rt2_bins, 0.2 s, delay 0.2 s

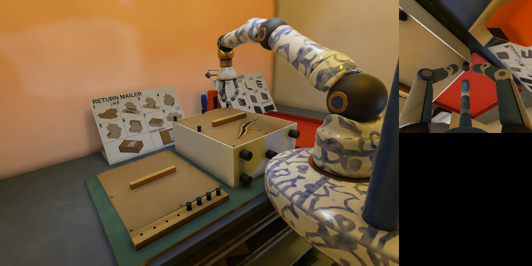R 660 -170 198, -1 0 -100, 16 -99 0, 32, tips 0 -24 146, 21 12 146, -21 12 146. Base. Camera -130 567 434, 76 -54 -35, -60 -80 -7

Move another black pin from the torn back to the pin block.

0 128 128 127 128 129 127 196 128 128 128 128 128 128 128 128 128 128 128 128
